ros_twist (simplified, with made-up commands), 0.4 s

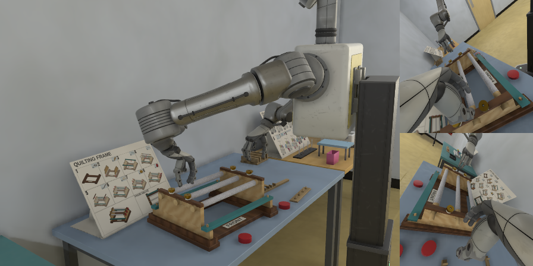R 427 -371 217, 0 0 -100, 65 76 0, 61, tips 12 12 134, 26 90 135, 7 90 135, -11 44 71. L 544 77 223, -1 0 -100, 23 97 0, 35, tips 14 -25 134, 26 -77 136, 6 -77 136, -11 -43 71. Base. Camera -211 1291 739, 48 -85 -22, -87 -49 -3

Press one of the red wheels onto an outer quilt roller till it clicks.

right_twist: {linear: {x: -0.015, y: -0.132, z: -0.147}, angular: {x: 0.00, y: 0.01, z: -0.69}}
right_gripper: {position: 0.062}
right_thumb: {thumb_x: 0.000, thumb_y: 0.000, thumb_z: 0.000}
right_index: {index_x: 0.000, index_y: 0.000, index_z: 0.000}
right_middle: {middle_x: 0.000, middle_y: 0.000, middle_z: 0.000}
right_ring: {ring_x: 0.000, ring_y: 0.000, ring_z: 0.000}
left_twist: {linear: {x: 0.051, y: -0.053, z: 0.011}, angular: {x: 0.01, y: 0.01, z: 0.69}}
left_gripper: {position: 0.035}
left_thumb: {thumb_x: 0.000, thumb_y: 0.000, thumb_z: 0.000}
left_index: {index_x: 0.000, index_y: 0.000, index_z: 0.000}
left_middle: {middle_x: 0.000, middle_y: 0.000, middle_z: 0.000}
left_ring: {ring_x: 0.000, ring_y: 0.000, ring_z: 0.000}
cmd_vel: {linear: {x: 0.000, y: 0.000}, angular: {z: 0.000}}
